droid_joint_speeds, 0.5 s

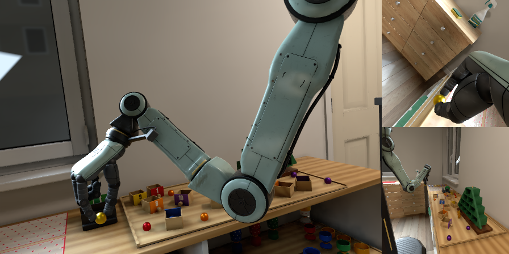R joints 19 17 116 34 -108 -47, 575 -45 153, 5 -3 -100, 71 71 2, 7, tips 20 37 149, 21 73 151, 8 53 83, -13 49 73. Torso joints 618. Base. Camera 256 514 391, 15 -98 -10, -99 -14 -10

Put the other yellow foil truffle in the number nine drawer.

[0.46, 0.15, -0.09, -0.03, 0.03, 0.13, 1.00, 0.000, 0.000, 0.000, 0.000, 0.000, 0.000, 0.000, 0.000, 0.000, 0.000, 0.000, 0.000, 0.000, 0.000, 0.000, 0.000]
